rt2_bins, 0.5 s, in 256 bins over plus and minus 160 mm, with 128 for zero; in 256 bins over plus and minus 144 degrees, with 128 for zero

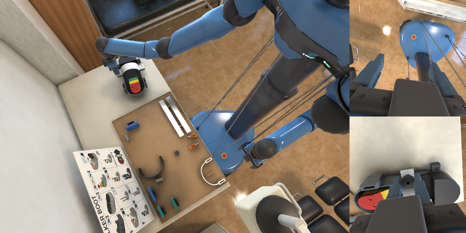R 528 -581 104, 0 0 -100, -19 -98 0, 27. L 166 216 104, 0 0 -100, 0 -100 0, 94. Base. Camera 546 169 1121, -16 -30 -94, -87 50 -1

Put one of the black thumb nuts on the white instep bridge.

0 128 128 119 128 128 128 252 128 128 128 128 128 128 0 128 128 128
